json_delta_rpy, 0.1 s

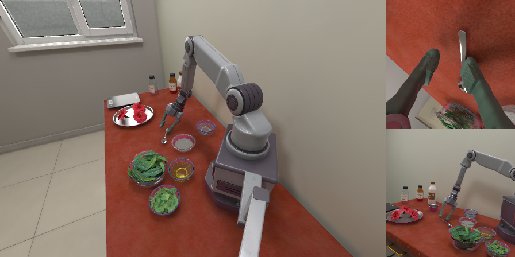R 406 -193 794, 40 43 -81, -91 11 -39, 30. Camera 30 380 1318, 28 -73 -62, -94 -35 0

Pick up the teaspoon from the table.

{"arm": {"position": {"x": -1.9, "y": 2.1, "z": -0.7}, "rotation": {"roll": 1.9, "pitch": 2.8, "yaw": 2.0}}}
